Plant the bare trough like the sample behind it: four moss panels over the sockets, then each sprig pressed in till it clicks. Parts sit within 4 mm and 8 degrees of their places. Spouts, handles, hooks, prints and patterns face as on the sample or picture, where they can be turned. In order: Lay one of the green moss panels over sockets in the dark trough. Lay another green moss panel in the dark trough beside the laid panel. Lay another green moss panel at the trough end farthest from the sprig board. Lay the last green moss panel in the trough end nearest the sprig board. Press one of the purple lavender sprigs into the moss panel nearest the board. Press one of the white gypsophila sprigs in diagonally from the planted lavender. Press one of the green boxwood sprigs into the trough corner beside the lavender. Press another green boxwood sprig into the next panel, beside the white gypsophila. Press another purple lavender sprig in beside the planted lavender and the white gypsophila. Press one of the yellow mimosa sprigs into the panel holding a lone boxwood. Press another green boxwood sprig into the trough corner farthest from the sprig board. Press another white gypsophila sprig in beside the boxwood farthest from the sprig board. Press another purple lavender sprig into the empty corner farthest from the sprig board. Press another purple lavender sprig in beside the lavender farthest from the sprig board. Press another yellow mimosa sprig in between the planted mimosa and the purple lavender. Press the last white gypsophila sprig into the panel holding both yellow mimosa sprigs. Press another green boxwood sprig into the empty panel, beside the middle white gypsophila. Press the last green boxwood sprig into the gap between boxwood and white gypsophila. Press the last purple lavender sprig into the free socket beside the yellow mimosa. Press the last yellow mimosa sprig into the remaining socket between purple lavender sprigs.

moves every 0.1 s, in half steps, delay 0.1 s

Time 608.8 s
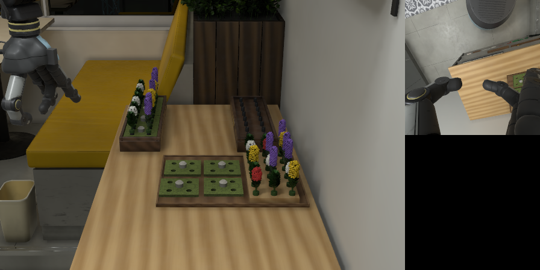C523 R416610527501600500526500597041t500467658i530619662m500531660r470619662e357447562

B500500552
B500500559
R501500503 B500500566
B500500572
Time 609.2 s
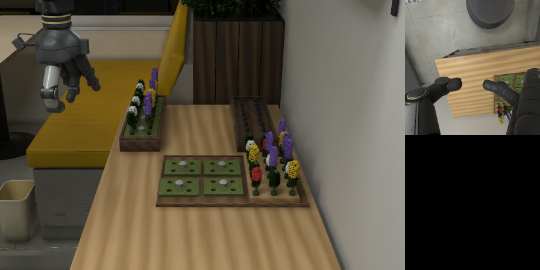C523 R427610545501600500513500599041t500467658i530619662m500531660r470619662e362447570

B500500576
B500500580
B500500583
B500500584
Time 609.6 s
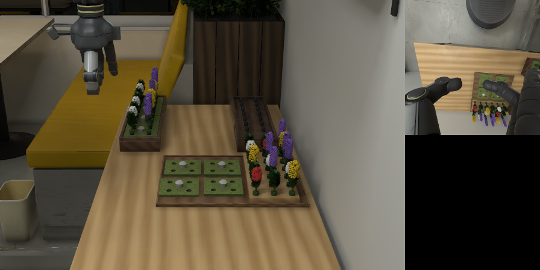C523 R439610580500600500489500599041t500467658i530619662m500531660r470619662e371447591

B500500584
B500500584
B500500583
B500500580
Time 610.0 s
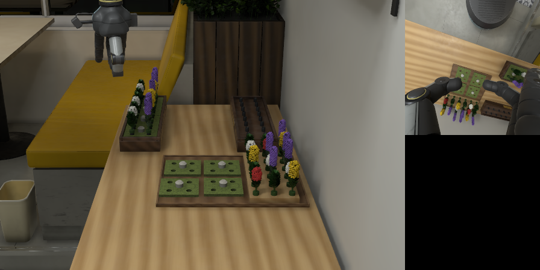C523 R443610612500600500469500595041t500467658i530619662m500531660r470619662e374447606

B500500575
B500500571
B500500565
B500500559
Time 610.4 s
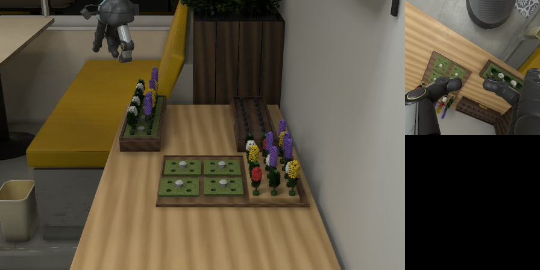C523 R439610647500600500448500585041t500467658i530619662m500531660r470619662e373447628

B500500552
B500500544
R501500498 B500500535
B500500526
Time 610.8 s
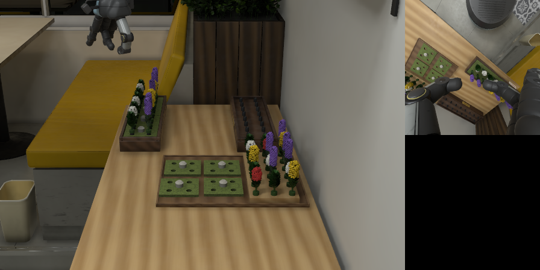C523 R434610664500600500438500579041t500467658i530619662m500531660r470619662e371447636

R502500497 B500500517
R500500496 B501500508
B506500499
B518500492
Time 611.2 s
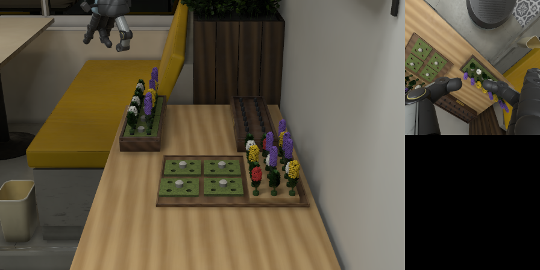C523 R432610670501600500435500576041t500467658i530619662m500531660r470619662e370447641

B533500485
B547499479
B557499474
B563498471
